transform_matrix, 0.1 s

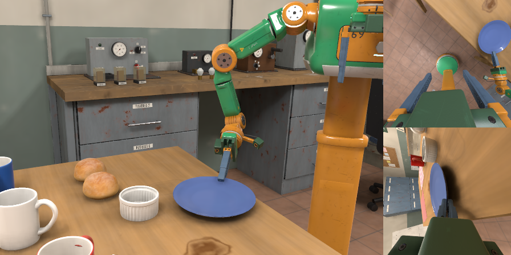R 270 -327 24, 88 2 -47, -47 0 -88, 3. L 279 -21 312, 0 0 -100, 0 -100 0, 80. Camera 1150 -157 417, -92 -27 -27, -29 96 2
right matrix: 0.018 -0.469 0.883 0.270 -1.000 0.001 0.021 -0.327 -0.010 -0.883 -0.469 0.024; gripper: 0.003
left matrix: 1.000 0.002 -0.003 0.279 0.002 -1.000 0.002 -0.021 -0.003 -0.002 -1.000 0.312; gripper: 0.080

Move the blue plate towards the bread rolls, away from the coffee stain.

right matrix: 0.018 -0.445 0.896 0.267 -1.000 -0.001 0.019 -0.332 -0.008 -0.896 -0.445 0.047; gripper: 0.000
left matrix: 1.000 0.002 -0.001 0.278 0.002 -1.000 0.001 -0.021 -0.001 -0.001 -1.000 0.313
